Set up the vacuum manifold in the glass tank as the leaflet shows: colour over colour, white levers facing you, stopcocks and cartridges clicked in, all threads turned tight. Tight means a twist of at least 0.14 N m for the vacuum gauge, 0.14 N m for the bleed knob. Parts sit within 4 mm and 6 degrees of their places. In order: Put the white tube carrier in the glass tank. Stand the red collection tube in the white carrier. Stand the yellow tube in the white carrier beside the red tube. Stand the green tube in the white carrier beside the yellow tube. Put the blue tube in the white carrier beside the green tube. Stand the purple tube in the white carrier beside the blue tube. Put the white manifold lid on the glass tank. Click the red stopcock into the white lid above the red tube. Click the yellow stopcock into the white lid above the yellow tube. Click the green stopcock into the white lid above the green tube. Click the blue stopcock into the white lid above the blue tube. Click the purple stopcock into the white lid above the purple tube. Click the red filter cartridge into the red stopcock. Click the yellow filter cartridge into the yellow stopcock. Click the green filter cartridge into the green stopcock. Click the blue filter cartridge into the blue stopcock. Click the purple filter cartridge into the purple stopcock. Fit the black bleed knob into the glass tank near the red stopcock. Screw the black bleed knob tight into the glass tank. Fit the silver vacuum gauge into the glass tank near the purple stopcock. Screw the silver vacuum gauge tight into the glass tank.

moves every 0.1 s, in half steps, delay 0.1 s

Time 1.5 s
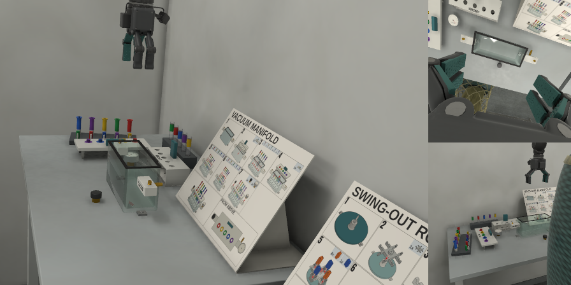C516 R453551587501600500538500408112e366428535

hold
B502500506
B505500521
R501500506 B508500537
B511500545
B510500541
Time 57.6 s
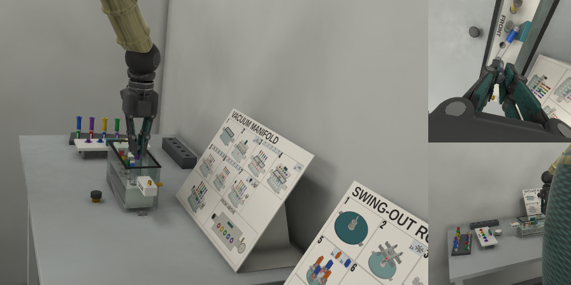C516 R459601568501600500593499538010e415455499

hold
hold
hold
hold
R494502500
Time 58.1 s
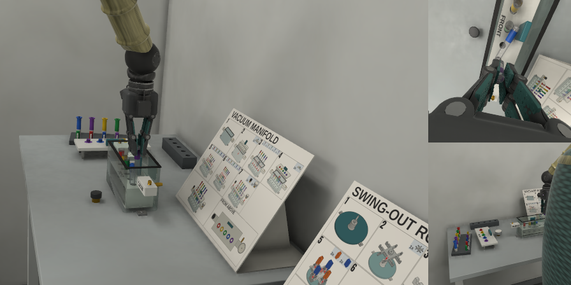C516 R459601568501600500593499538010e415455499

R493502502
R493504502499500504500
R497506500
R497512500
R496518499
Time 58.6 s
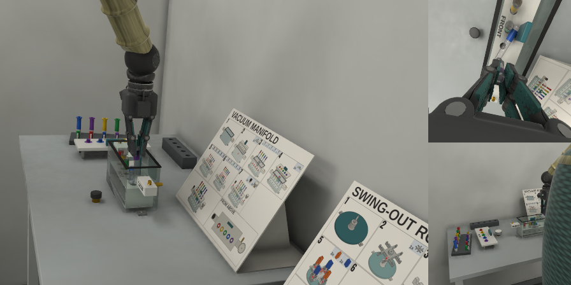C516 R458602569501600500593499538011e416456499

R496530499
R500536500
R501538501
R501536501
R500530500
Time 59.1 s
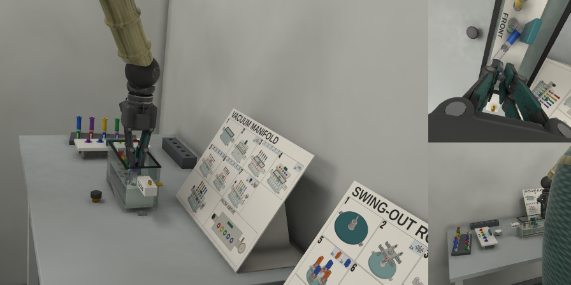C516 R458611568499600500593501538010e420459503

R500524500
R500516500
R500508500
R500502500
hold
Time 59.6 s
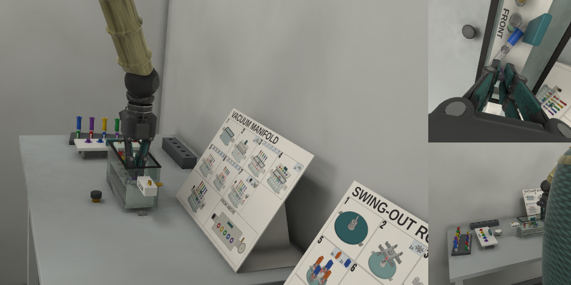C516 R458616568499600500593501538010e423462506

hold
R500500500500500500504
hold
hold
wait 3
R499498501500500500494
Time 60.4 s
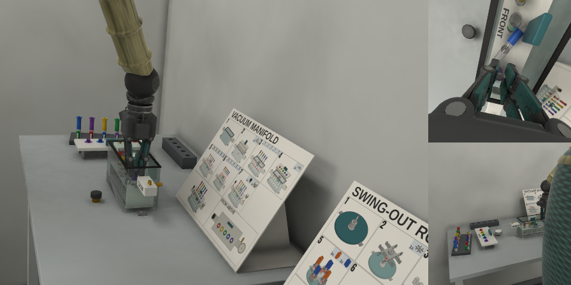C516 R458616568499600500593501538014e423462506

hold
hold
R500500500
hold
R500500500500500500497
hold
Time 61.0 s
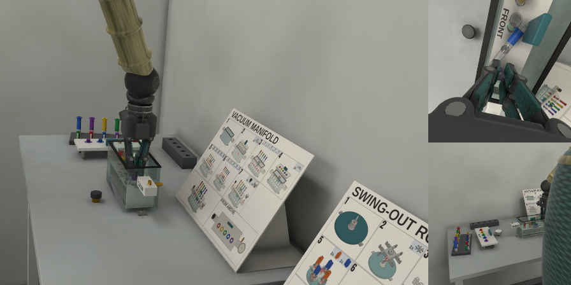C516 R458616568499600500593501538011e423462506

hold
R499474501e488490480
R499446501e475478468
R499434499e470474465
R497436500e471476467
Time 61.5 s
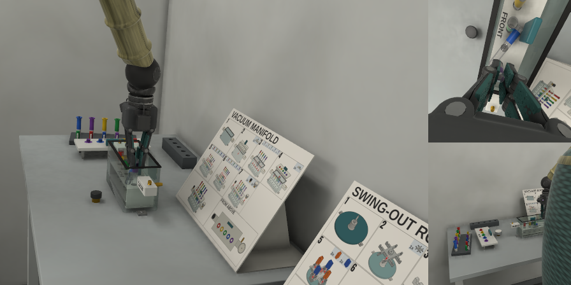C516 R459609568500600500593500538010e420460502

R497444506
R496454510
R483470520
R472488532
R467496540
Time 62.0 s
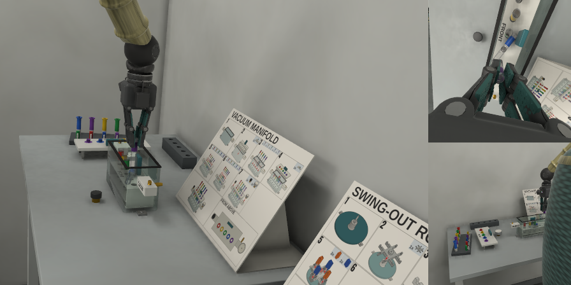C516 R456597571500600500593500538010e413454498

R467500540
R476508527
R486516514
R494522506
R499524501
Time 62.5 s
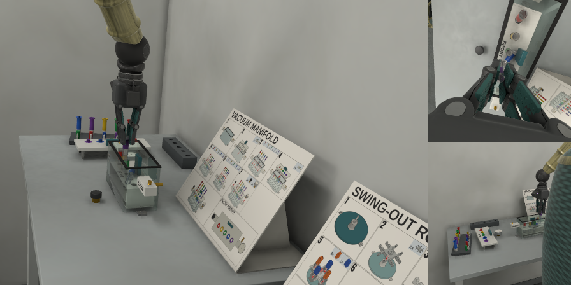C516 R450599578499600500593501538010e413452507

R503518500
R508510500e511510497
R514502500e510510493
R516500498e506508494
R516500498e504506496
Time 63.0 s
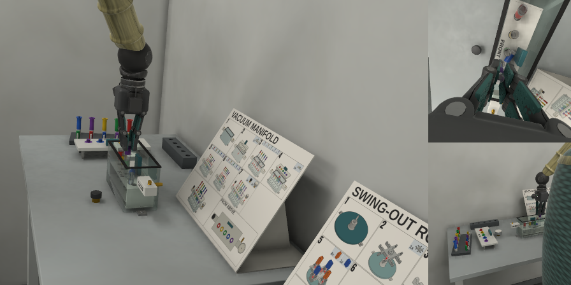C516 R452602578499600500593501538010e416454508

R514500497e504506493
R511498488e501504487
R511500480e501502482
R511498477e501502479
R511498477
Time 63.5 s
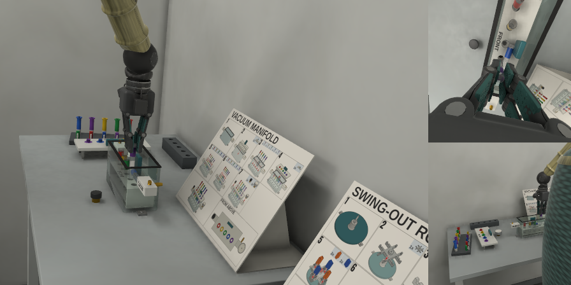C516 R456602575499600500593501538010e417456505

R511500477
R509500476
R507498479
R504496484
hold
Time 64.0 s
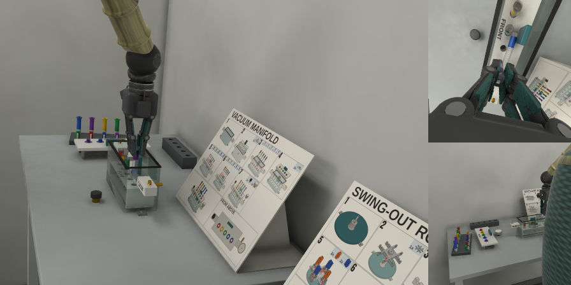C516 R458602569499600500593501538010e416456499

R500498497
hold
hold
R499502501
R499506501
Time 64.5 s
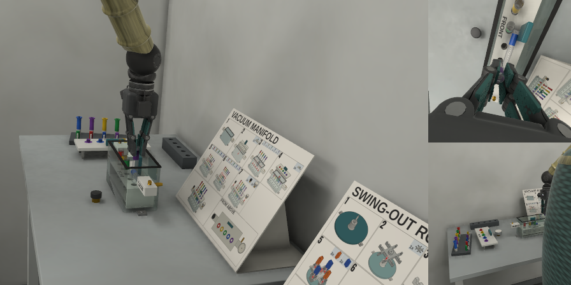C516 R458602568499600500593501538010e416456498

R499510501
R500516500
R500524500
R499532501
R499538501
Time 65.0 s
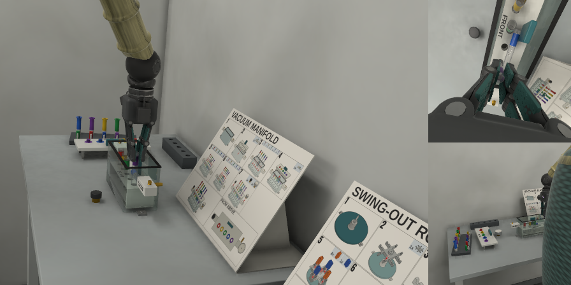C516 R458607568499600500593501538010e418458500

R499538501
R500532500
R500524500
R500514500
R500506500
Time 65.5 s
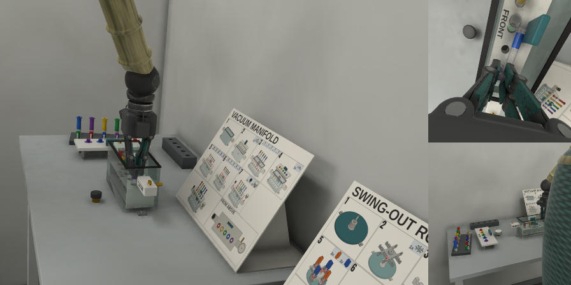C516 R458615568499600500593501538010e422462505

R500502500
hold
hold
R499500501500500500508
hold
hold
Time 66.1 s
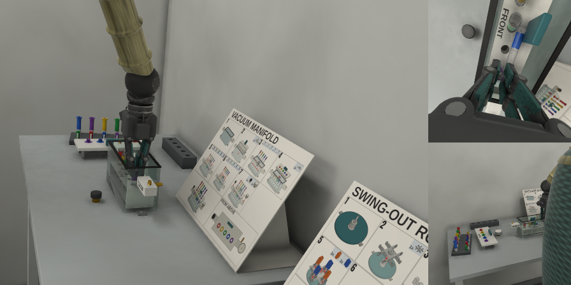C516 R459616568499600500593501538015e423462506

hold
hold
hold
hold
hold
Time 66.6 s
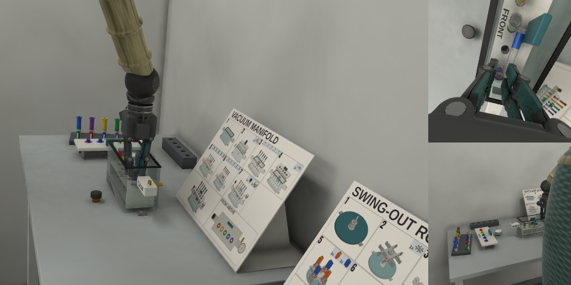C516 R458616568499600500593501538018e423462506

R500480500e491494483
R500462500e483486475
R499456507e481482479
R499462516500500500503e487486493
R502478527e494492509
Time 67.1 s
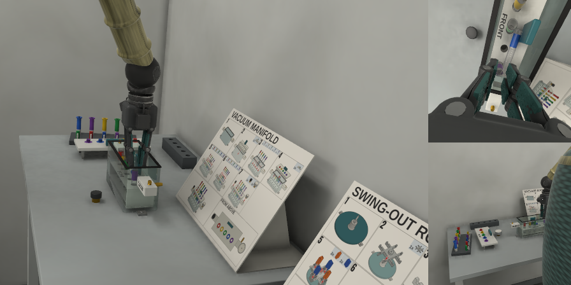C516 R458609569500600500593500538018e420460502

R501492534e503500523
R501500537e508504527
R501500534e506502525
R499500521e505502515
hold
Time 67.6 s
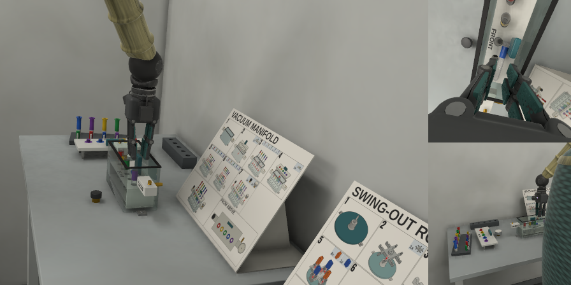C516 R459607578499600500593501538021e420459508

hold
hold
hold
R499504501
R499508501
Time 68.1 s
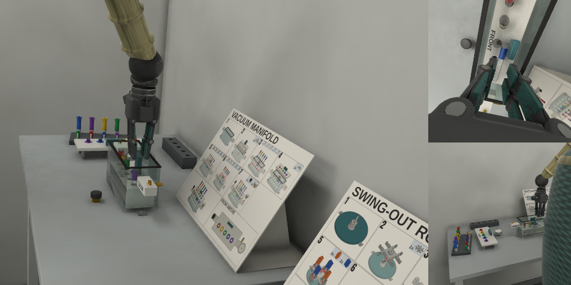C516 R459607578499600500593501538021e420459508

R500510500
R500510500
R500510500
R499510501
R499512501
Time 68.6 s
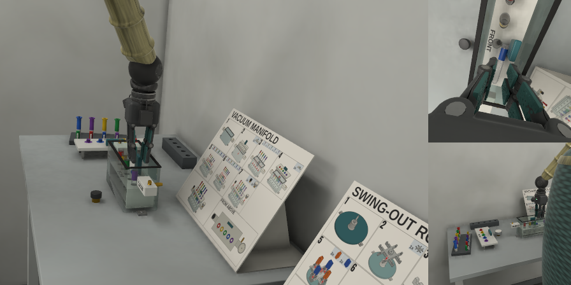C516 R459610578499600500593501538021e422460510

R499512501
R500512500
R500510500
R499510499
R500510500
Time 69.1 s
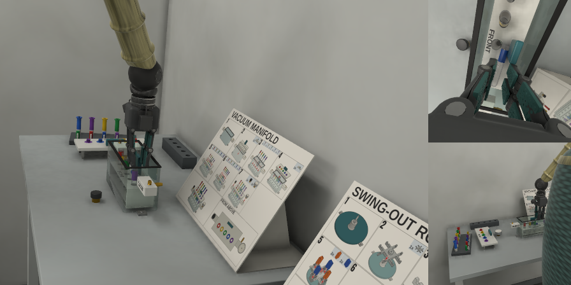C516 R459613578499600500593501538021e423462512

R499510501
R499510501
R499512499
R500512500
R500510500
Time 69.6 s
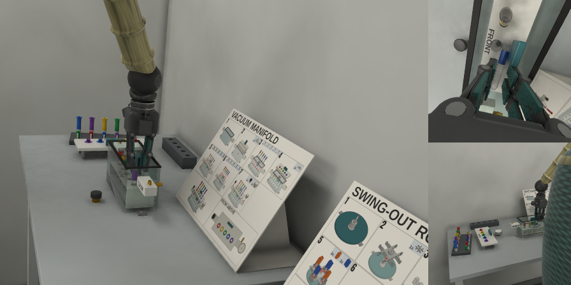C516 R459616578499600500593501538021e424463513

R500510500
R499510501
R499510501
R500510500
R499512499
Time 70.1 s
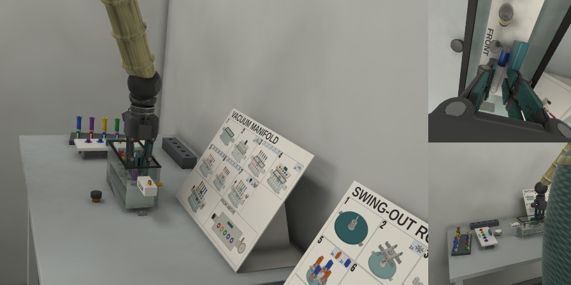C516 R459619578499600500593501538021e425465515

R497512500
R499510501
R500510500
R500510500
hold
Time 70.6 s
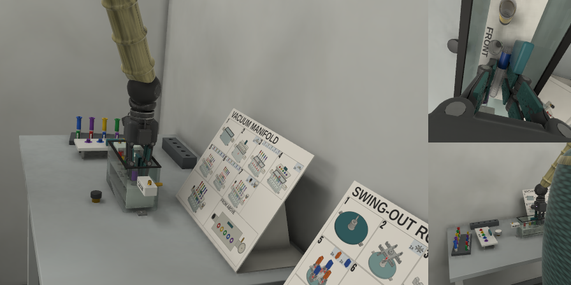C516 R459622578499600500593501538021e427466517

hold
hold
R499500501
hold
R500500500501500499489
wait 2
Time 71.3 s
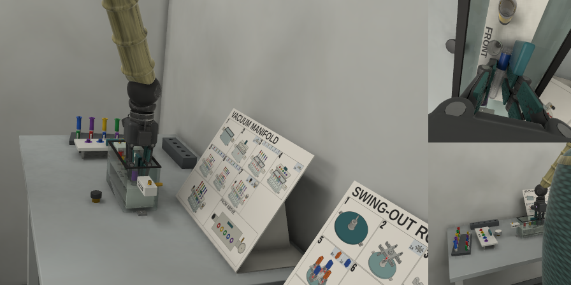C516 R459623578500600500593500538021e427466517

hold
hold
hold
hold
R499500501499500499495
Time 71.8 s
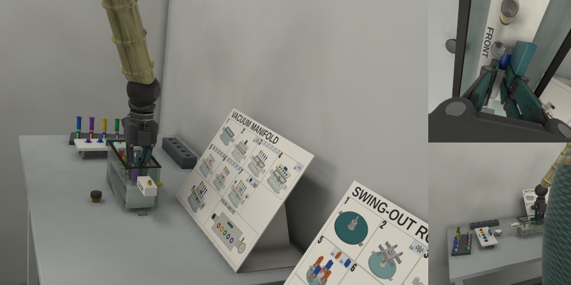C516 R459623578500600501593500538015e427466517

hold
hold
hold
R500494500
R500490500
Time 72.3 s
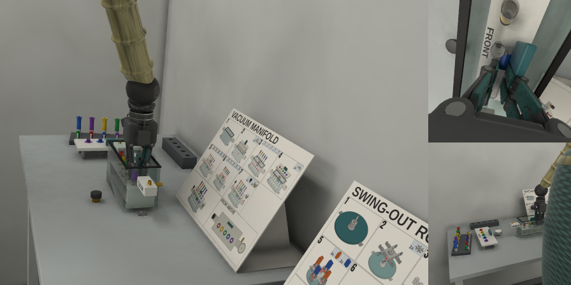C516 R459623578500600500593500538015e426466518

R499482501
R499478501e497496477
R500474500e495494473
R501472499e490490479
R500468500e487486482
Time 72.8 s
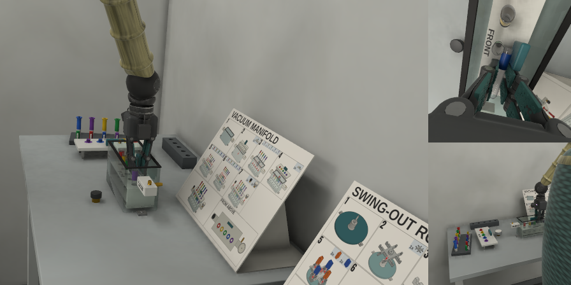C516 R459618578501600500593499538015e425464514

R499466501e487486482
R499466501e486486483
R500466500e486486483
R500468500e487486485
R499472501e490488487
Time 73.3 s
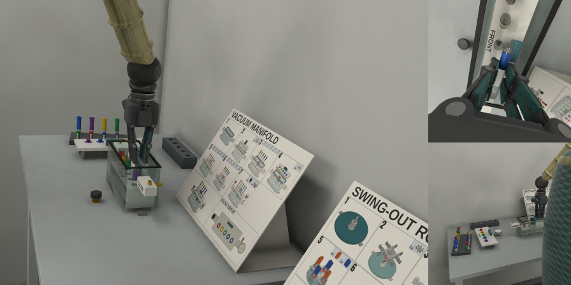C516 R459609578501600500593499538015e421460509

R499480501e493494490
R499486501e496496493
Re497498497
hold
hold
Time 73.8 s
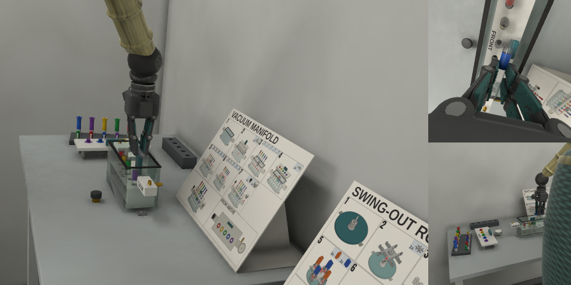C516 R459604578501600500593500538015e419458507

hold
R507488515
R516478535
R529478565
R540488588
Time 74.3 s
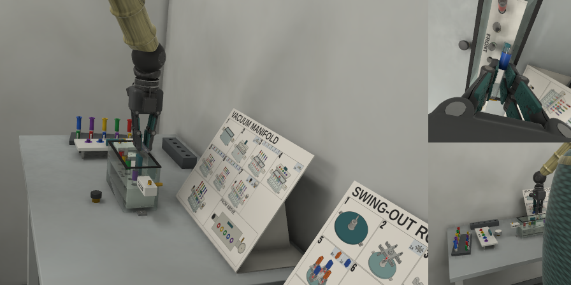C516 R461601583500600500593500538015e419458509

R547520604
R547558604
R544586595
R540600586503500500500
R534610574
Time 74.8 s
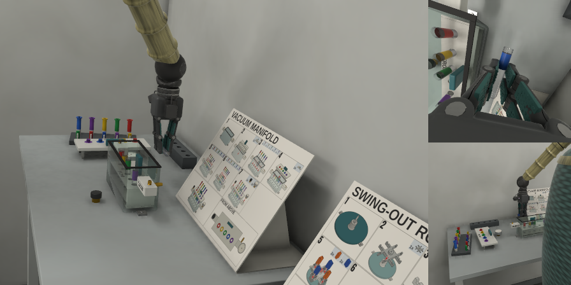C516 R473614610499600499593501538015e429471532

R528612563
R519590544e526574553
R510560527e518552531
R504534513
R500518503
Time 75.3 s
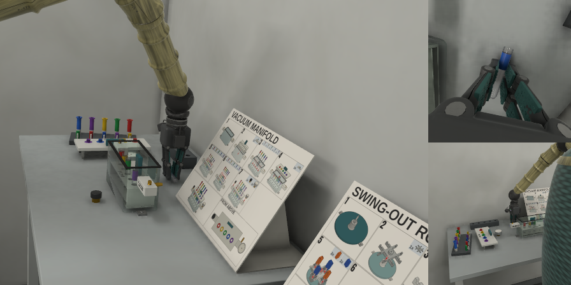C516 R479637623499600500593501538015e438492549

R501510499
R500506497
hold
hold
R500500500499498499517
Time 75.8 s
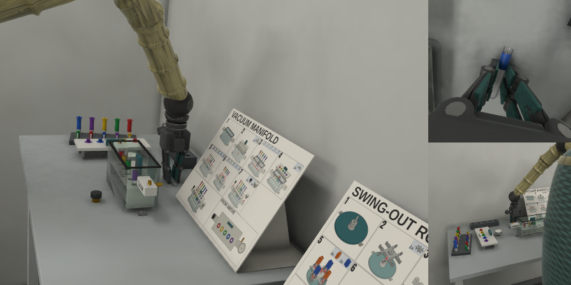C516 R479639623500600501593500538015e439494550

hold
R499500501500500500500
hold
hold
R500500500
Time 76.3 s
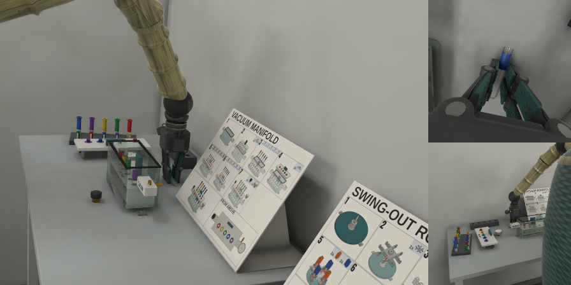C516 R479639623500600500592500538018e439494550

hold
hold
R499498501496500499500
R499496504490500496500
R497490506481500493500
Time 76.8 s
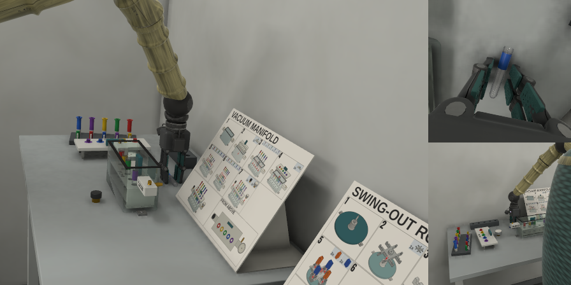C516 R479639623500600499592500538032e438494552

R496486507472500489500
R496484510466500486500
R495484511464500485500
R495486511464500485500
R495492511463500484500
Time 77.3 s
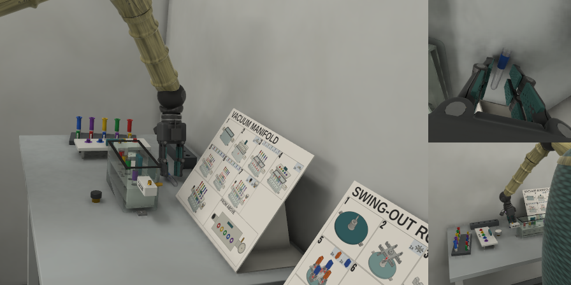C516 R478635625511595472592500538032e428490573

R496496513463500484500
R496496513463500484500e456534586
R495496511462500485500e458542581
R493498513463500487500
R496498513466498486500e466552567
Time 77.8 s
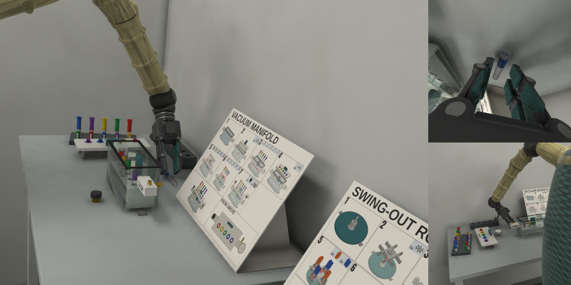C516 R477634628523578442593501538032e416497597

R495498511470498488500e484550543
R496500507477500489500e499542521
R497500503484500493500e506530508
hold
hold
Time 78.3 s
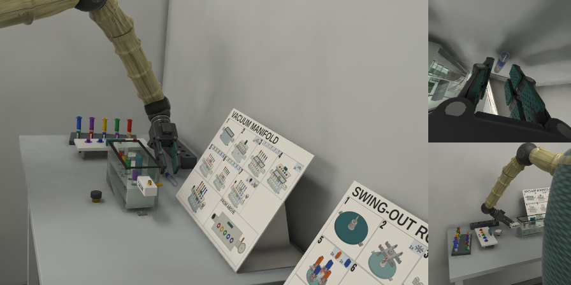C516 R476634630529562427593501538032e412508607

R500500500499500499500
R500500500
hold
R500502500
R500506497
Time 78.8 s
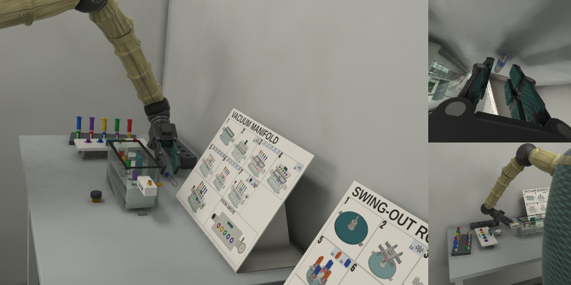C516 R476634630530562427593500538032e412509607

R500508494500498500500
R500510494
R499510496
R499510499
R500512500
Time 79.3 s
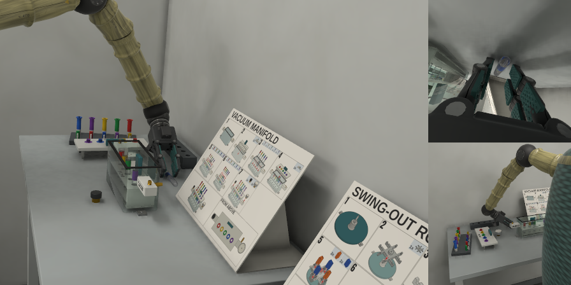C516 R476636629530561427592500539032e412510607

R500500500
hold
R500500500
hold
hold
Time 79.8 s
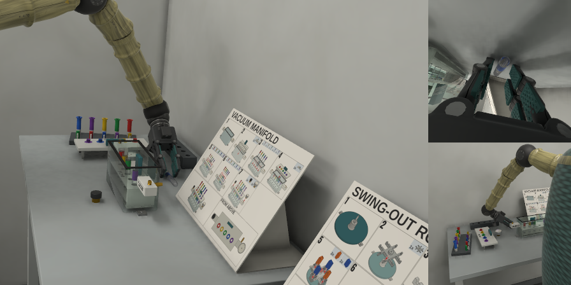C516 R476636629530561427592500539032e412510607

hold
R499498501
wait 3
R500498500500500500468
hold
hold
R500500500
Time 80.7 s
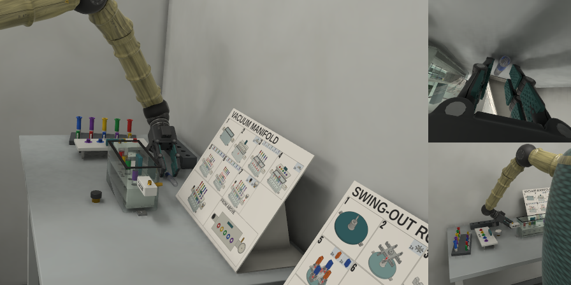C516 R476636629530562427592500539032e412510607

hold
hold
hold
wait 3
R502480507509500503500
R503456514517500505500
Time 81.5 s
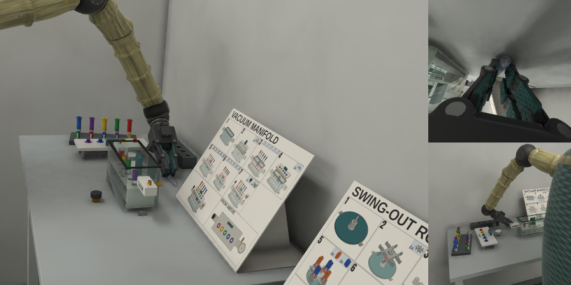C516 R476636629530562427592500539014e412510607

R507422524530500512500
R509404534541502518500e530402409
R513416541550502523500
R515444542553502523500
R514468544551502522500
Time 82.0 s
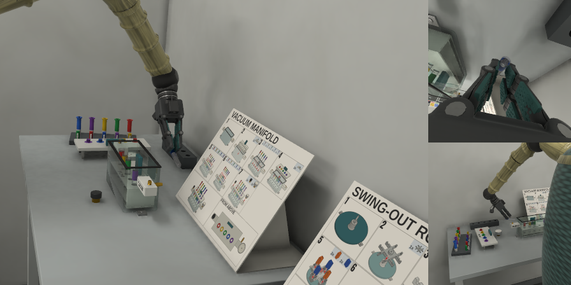C516 R478617637521584449592500539014e418490590

R512480545553502520500
R512486545554502522500
R513486544556502523500
R513486544554502522500e562538390
R513484544554504522500
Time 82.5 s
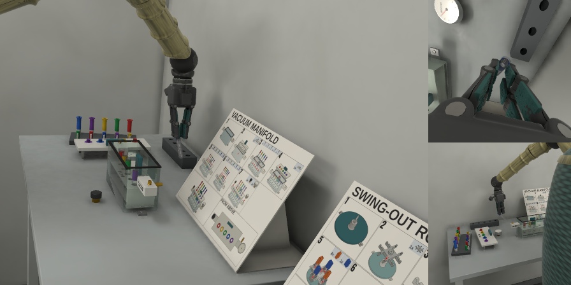C516 R482611649502600494593500537014e432488564

R512484545554504522500
R512484545556502520500
R512494542554502519500
R513504538550502518500
R510516527537502514500
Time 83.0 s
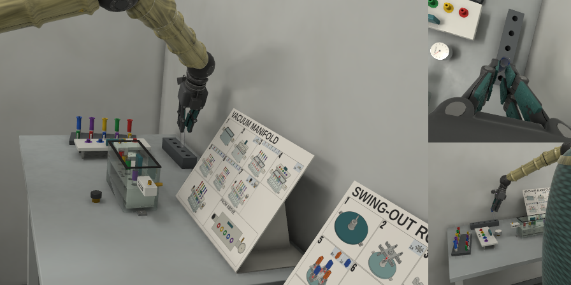C516 R485607661485590541594500535014e445505540

R506526517524502509500
R502518510
hold
hold
hold
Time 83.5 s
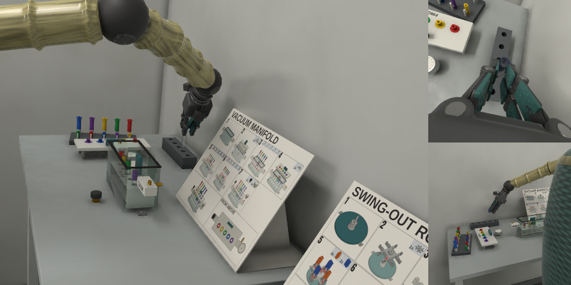C516 R487610665479579558594500534014e450519532

R500502500
R500506500
R500510503
R500510503
R499510501
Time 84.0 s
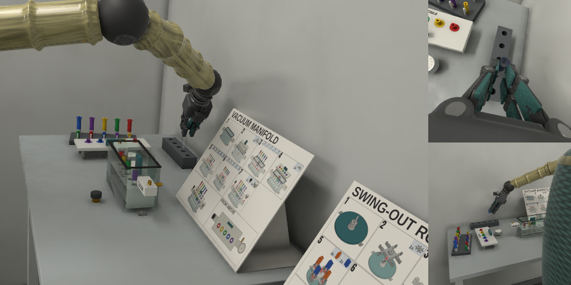C516 R487612665479579558594500534014e450519533

R499512499
R499512499
R500512500
R499510501
R499510501
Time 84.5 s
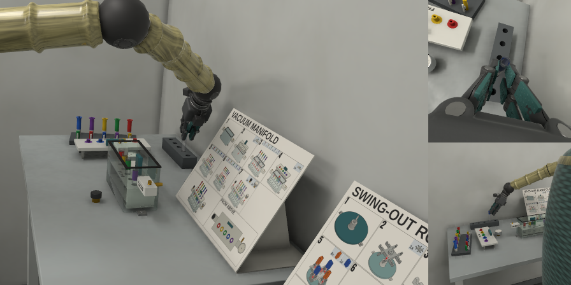C516 R487615665479579558594500534014e450521533

R499510501
R499512501
R499512501
R500510500
R500510500
